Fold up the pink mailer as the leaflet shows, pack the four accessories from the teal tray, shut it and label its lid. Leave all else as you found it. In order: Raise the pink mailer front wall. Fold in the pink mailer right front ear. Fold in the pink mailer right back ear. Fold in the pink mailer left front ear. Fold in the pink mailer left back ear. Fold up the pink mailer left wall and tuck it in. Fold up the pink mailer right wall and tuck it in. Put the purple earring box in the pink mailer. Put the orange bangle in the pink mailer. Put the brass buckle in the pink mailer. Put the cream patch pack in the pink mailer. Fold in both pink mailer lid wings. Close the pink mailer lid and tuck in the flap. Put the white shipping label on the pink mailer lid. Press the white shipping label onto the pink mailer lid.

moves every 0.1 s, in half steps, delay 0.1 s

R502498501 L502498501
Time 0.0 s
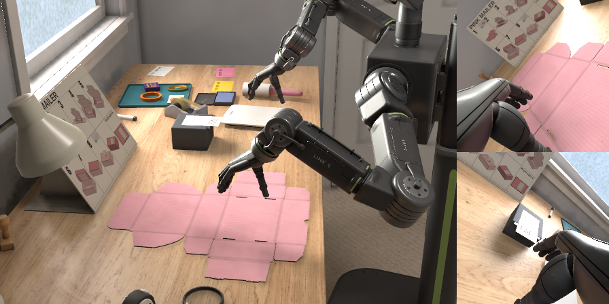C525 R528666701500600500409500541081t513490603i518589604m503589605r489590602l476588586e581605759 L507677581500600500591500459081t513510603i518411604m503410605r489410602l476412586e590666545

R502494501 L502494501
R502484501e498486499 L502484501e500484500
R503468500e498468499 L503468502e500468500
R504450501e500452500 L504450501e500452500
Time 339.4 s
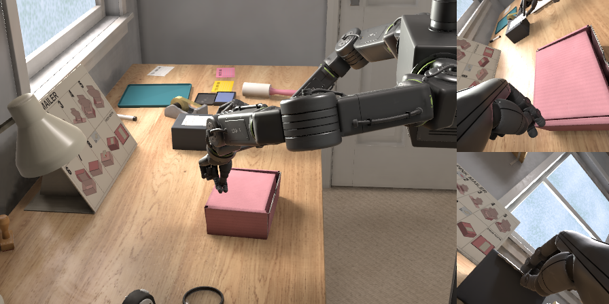C525 R493688713417553515448415509000t513532604i520543606m505545605r492534555l482533549e594632708 L494675579504599490533490406000t512446596i518463603m504470598r492464547l481465543e533602501

Rt502520491l501500498
R502502497500498500500t502519491r500500498
Rr500500498l500500498
hold
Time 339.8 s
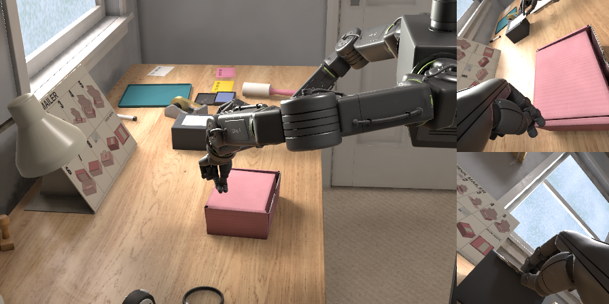C525 R493688713416553515448415509000t513533604i521543605m507545605r492534552l483533547e594632708 L494675579504599490533490406000t512446596i518463603m504470598r492464547l481465543e533602501

Rr500500498l500500498
R502492497
R502476497
R505460496m497489493r500501498l500501498
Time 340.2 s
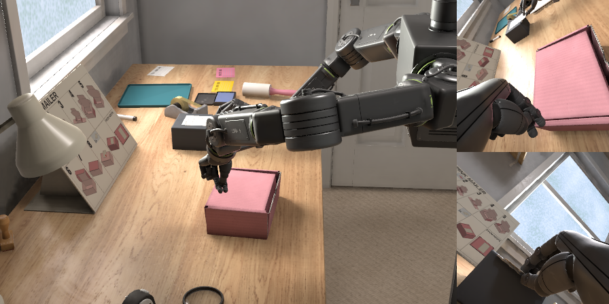C525 R493688713416552515449415509000t513533604i521543605m507544605r492534549l482533545e594632708 L494675579504599490533490406000t512446596i518463603m504470598r492464547l481465543e533602501

R505446496
R507428497500500497500
R503406500499500494500
R501392491499500492500m497491495r499501500l500501500
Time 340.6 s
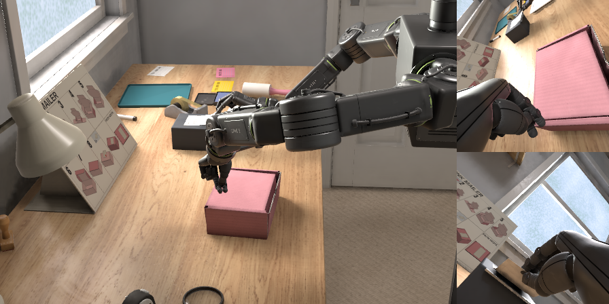C525 R493680713417553515448415509000t513535603i520542605m507543604r492534548l482534543e598628711 L494675579504599490533490406000t512446596i518463603m504470598r492464547l481465543e533602501

R502386477498500489500
R507402449e533452516
R513436412e514472508
R520470385500500500500e493492500
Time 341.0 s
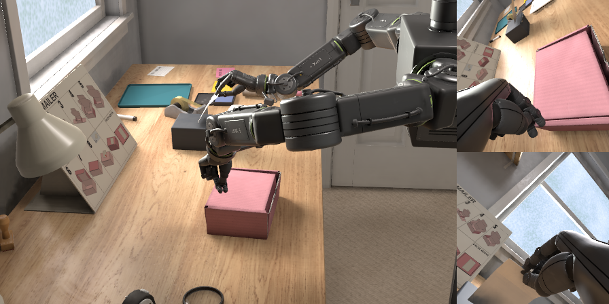C525 R493665711419557515444418510000t512535603i520542605m504543604r491535547l482535543e605619715 L494675579504599490533490406000t512446596i518463603m504470598r492464547l481465543e533602501

R522492371
R522500368500500503500
R523502367500500503500
R523502367500502503500
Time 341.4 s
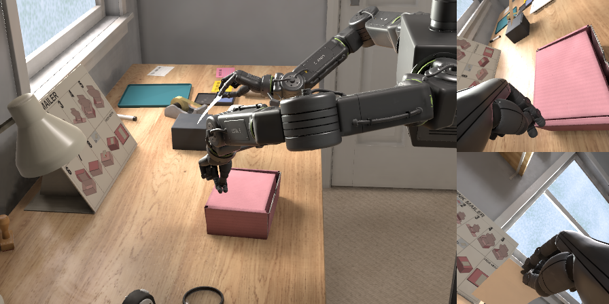C525 R496659690420558515443418511000t512535603i520542605m503543604r491535548l482535543e603619714 L494675579504599490533490406000t512446596i518463603m504470598r492464547l481465543e533602501

R523502367500502503500e440536475
R524504365t504517493i497490495r500501499e434542468
R524504365500500503500e437556461
R524504365e446576452
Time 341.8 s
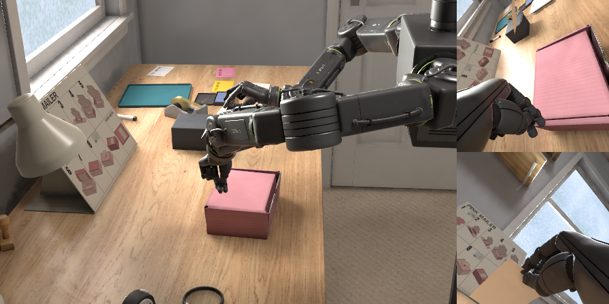C525 R500660668419556516445417511000t512535603i521542605m503543604r491535547l482535543e594624711 L494675579504599490533490406000t512446596i518463603m504470598r492464547l481465543e533602501

R524502368500502503500e455596442
R524502368e469616427
R524502368500502503500e487634410
R524504368e502642394
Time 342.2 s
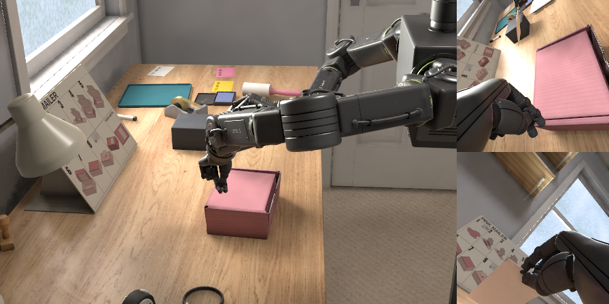C525 R503660646418555517446417511000t513534603i521542605m503543604r491536547l482535543e586639702 L494675579504599490533490406000t512446596i518463603m504470598r492464547l481465543e533602501

R525504371500502503500e511636380
R524502372499502504500t502517492i495490495e516624369
R524502372e523610360
R521502383e527590365
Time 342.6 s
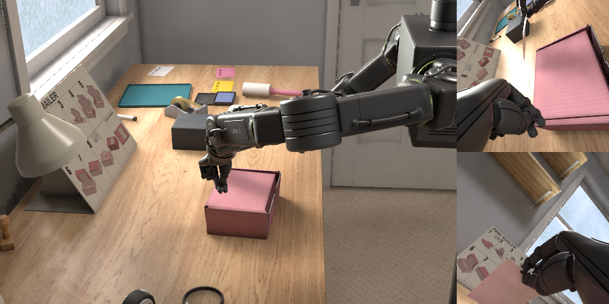C525 R506661627418555518446416511000t513534603i521542605m503543604r491536547l482535543e587661683 L494675579504599490533490406000t512446596i518463603m504470598r492464547l481465543e533602501

R517502402500500503500e528568383
R513500433m501493496e523542416
R509500463500500503500
hold
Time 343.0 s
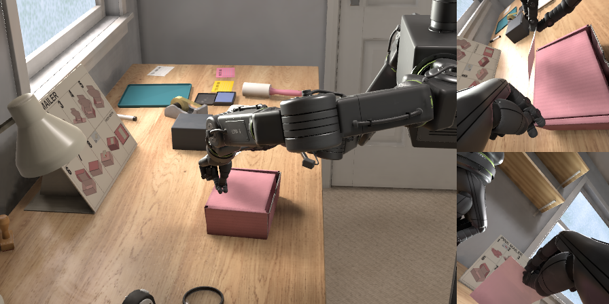C525 R509662607418554518448416511000t512535603i517543605m503542604r491536547l482535543e591674663 L494675579504599490533490406000t512446596i518463603m504470598r492464547l481465543e533602501

hold
hold
Rt501516492i500488494
hold
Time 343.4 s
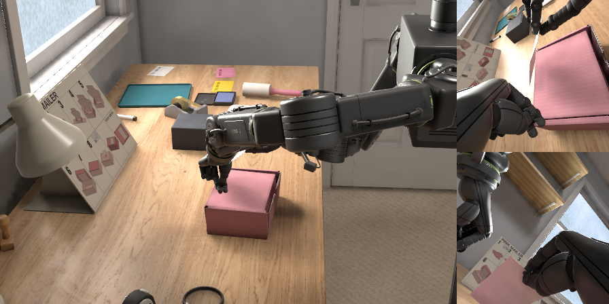C525 R510662605417553518448415512000t512535603i517543605m504542604r491536547l482535543e592675661 L494676579504599490533490406000t512446596i518463603m504470598r492464547l481465543e533602501

hold
R502500504
Rt501517493i498490495
R502500504
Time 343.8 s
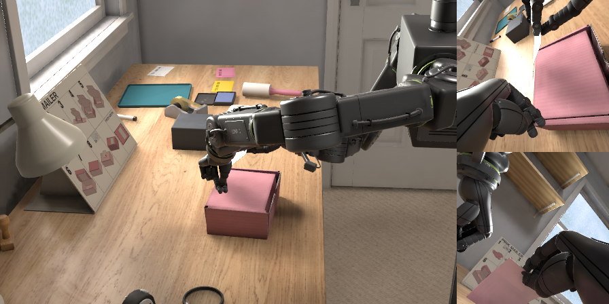C525 R510662605417553518448415512000t512534603i519542604m504542604r491536547l482535543e592675661 L494675579504599490533490406000t512446596i518463603m504470598r492464547l481465543e533602501

hold
hold
hold
R503514500500504500500e512510486
